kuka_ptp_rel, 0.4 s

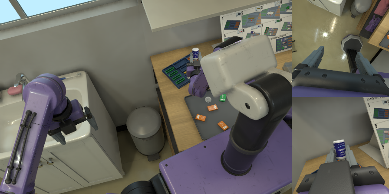R joints 108 -10 5 91 -115 -90 -166, 661 -256 928, 89 -45 -3, -45 -89 0, 31. L joints 159 80 60 120 9 -158 -67, 340 341 1205, 0 0 -100, 0 -100 0, 94. Torso joints 768. Base. Camera -71 197 1827, 56 -12 -82, -39 -91 -14

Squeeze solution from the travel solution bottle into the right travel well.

R: GRIP(1.0)
